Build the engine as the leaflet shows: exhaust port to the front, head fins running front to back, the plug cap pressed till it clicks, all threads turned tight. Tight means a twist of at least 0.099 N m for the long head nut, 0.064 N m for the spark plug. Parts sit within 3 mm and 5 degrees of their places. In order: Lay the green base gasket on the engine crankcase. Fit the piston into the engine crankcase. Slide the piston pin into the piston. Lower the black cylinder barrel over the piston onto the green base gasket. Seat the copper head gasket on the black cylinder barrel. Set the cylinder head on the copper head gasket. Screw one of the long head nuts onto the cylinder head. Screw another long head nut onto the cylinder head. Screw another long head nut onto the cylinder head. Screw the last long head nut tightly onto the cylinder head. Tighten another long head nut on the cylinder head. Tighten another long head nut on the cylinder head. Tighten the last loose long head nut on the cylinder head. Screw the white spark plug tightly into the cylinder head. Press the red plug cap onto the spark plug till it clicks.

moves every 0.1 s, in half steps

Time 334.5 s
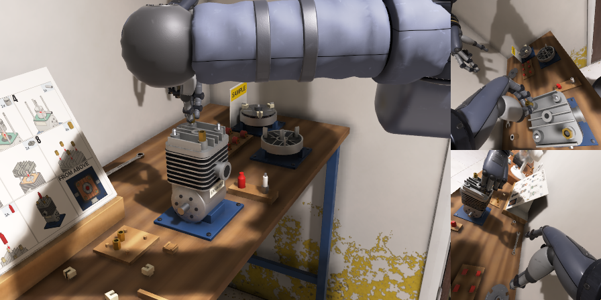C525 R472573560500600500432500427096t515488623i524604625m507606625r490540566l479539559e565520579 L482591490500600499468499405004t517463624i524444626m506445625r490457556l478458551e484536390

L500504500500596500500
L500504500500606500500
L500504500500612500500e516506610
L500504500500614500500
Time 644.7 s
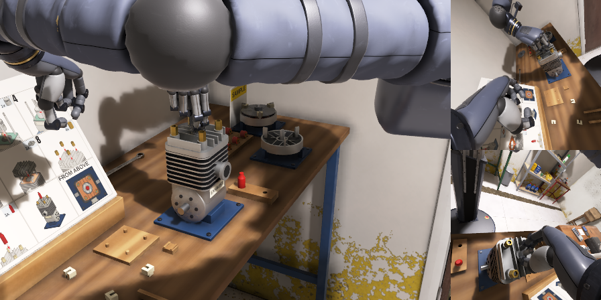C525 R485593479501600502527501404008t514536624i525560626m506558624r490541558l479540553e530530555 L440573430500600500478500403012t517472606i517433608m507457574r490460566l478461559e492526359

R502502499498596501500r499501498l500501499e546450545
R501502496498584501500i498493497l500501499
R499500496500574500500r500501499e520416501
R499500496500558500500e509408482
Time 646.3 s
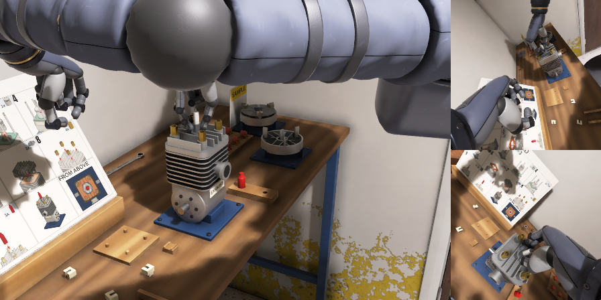C525 R486593479501600498406501534008t514536624i524560625m506559624r490543556l478541551e526516545 L440573430500600500478500403012t517472606i517433608m507457574r490460566l478461559e492525359

R495502497502616501500e450506402
R495502497504616499500e458510408
R495502497502618499500
R495502497502596499500e479512440
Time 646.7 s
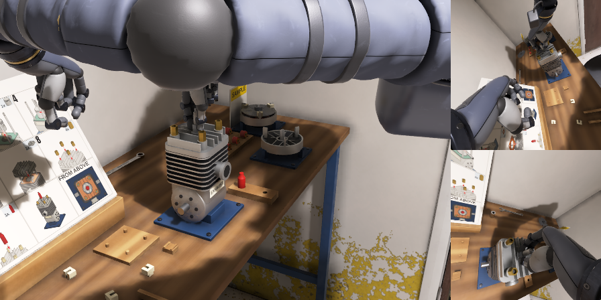C525 R486593479500600499464501593008t515536624i524560625m506559625r490543556l478541551e517520528 L440573430500600500478500403012t517472606i517433608m507457574r490460566l478461559e492525359

R496502499502550499500
hold
hold
hold
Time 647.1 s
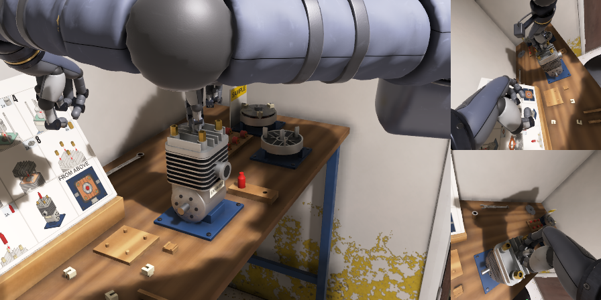C525 R486593479500600499485501599008t515536624i524560626m506559625r490543556l478541551e516520524 L440573430500600500478500403012t517472606i517433608m507457574r490460566l478461559e492525359

R496502499t503508498i499495499m500498499
Rt500501500i500499500m500499500
Rt500499500i500501500m500502500
Rt500498500i500503500m500503500
Rt500497500i500504500m500504500
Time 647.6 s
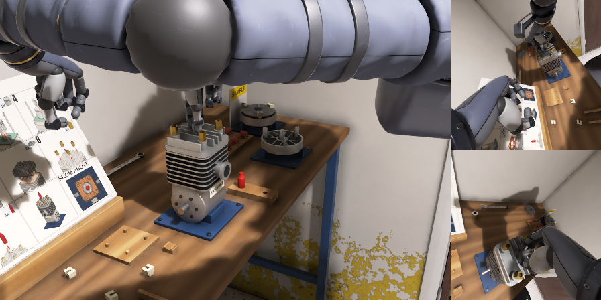C525 R486593479500600499485501599013t514534625i525562626m506561624r490543556l478541551e516520524 L440573430500600500478500403012t517472606i517433608m507457574r490460566l478461559e492525359

Rt501494499i500506499m500507500r500499502l500500502
Rt501494500i499503500m500507501r500498504l500499503
Ri499501500m500504501r500499503
Rt500499500m500500501r500499506l501498505
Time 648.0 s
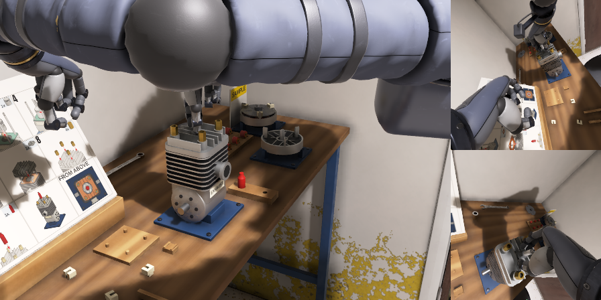C525 R486593478500600500485500599024t515528625i524566626m506568626r490541559l478540554e516520523 L440573430500600500478500403012t517472606i517433608m507457574r490460566l478461559e492525359

Rl501500503
R500502500500478500500r500500504l500501503
R500502500500434500500r500500502l500500502
R501500502500400500500r500500502e525464554
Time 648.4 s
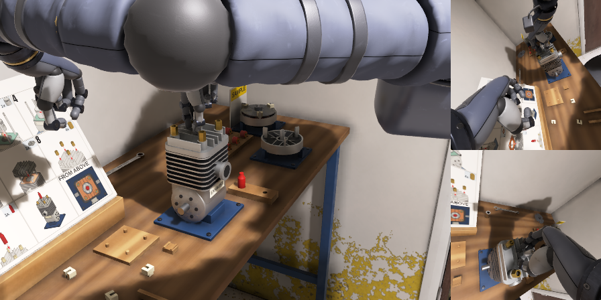C525 R485593478500600500455500589023t515528624i524566626m506566626r490541564l478540558e517518526 L439573430500600500478500403012t517472606i517433608m507457574r490460566l478461559e492525359

R503500503500388500500e535460571
R501500502499386502500l501500501e543466580
R501502502500386500500r500500501l501500501
R501502502500384500500e560484593
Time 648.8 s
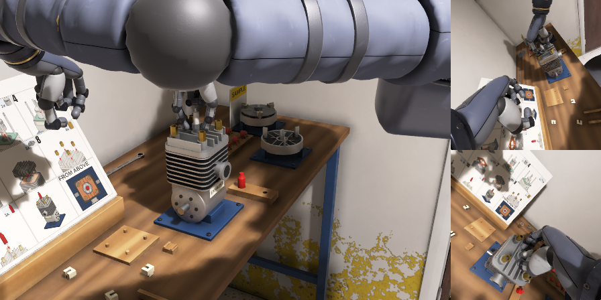C525 R486592479501600500403501524023t515528624i524566626m506566626r490541566l479540559e525513542 L440573430500600500478500403012t517472606i517433608m507457574r490460566l478461559e492525359

R499502502498384499500
R499502502498394499500e558488569
R499502502498412501500
R498502499498426499500e527462514
